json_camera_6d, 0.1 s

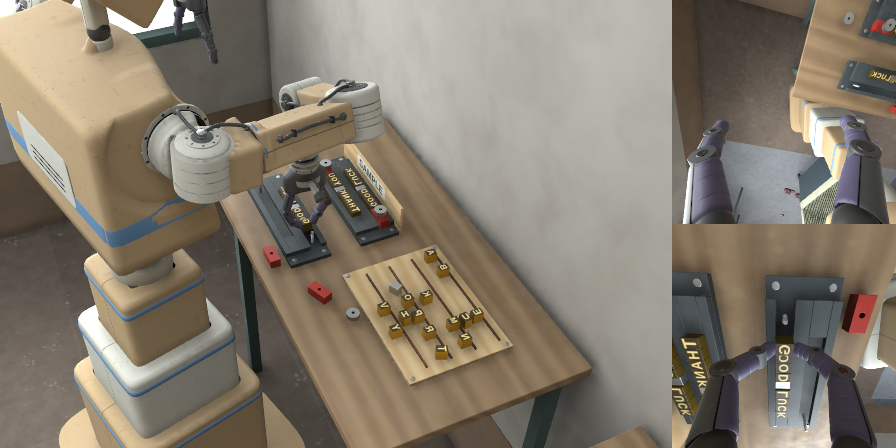R -63 -8 1779, 0 74 68, -92 27 -29, 16, tips 0 -16 145, 0 17 146. L -311 -399 1853, 0 74 68, 63 53 -57, 126, tips 0 75 146, 0 -74 147. Base. Camera 1239, 0 -73 -68
{"right": {"position": [-0.063, -0.008, 1.779], "rotation": [0.399, 0.619, -0.677, -0.917, 0.272, -0.291], "gripper": 0.016, "thumb": [0.000, -0.016, 0.145], "index": [0.000, 0.017, 0.146]}, "left": {"position": [-0.311, -0.399, 1.853], "rotation": [0.779, -0.425, 0.461, 0.627, 0.527, -0.574], "gripper": 0.126, "thumb": [0.000, 0.075, 0.146], "index": [0.000, -0.074, 0.147]}, "base": [0.000, 0.000, 0.000]}

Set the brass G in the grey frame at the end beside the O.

{"right": {"position": [-0.063, -0.006, 1.782], "rotation": [0.394, 0.621, -0.678, -0.919, 0.266, -0.290], "gripper": 0.002, "thumb": [0.000, -0.003, 0.140], "index": [0.000, -0.001, 0.138]}, "left": {"position": [-0.311, -0.399, 1.853], "rotation": [0.779, -0.425, 0.461, 0.627, 0.527, -0.574], "gripper": 0.126, "thumb": [0.000, 0.075, 0.146], "index": [0.000, -0.074, 0.147]}, "base": [0.000, 0.000, 0.000]}
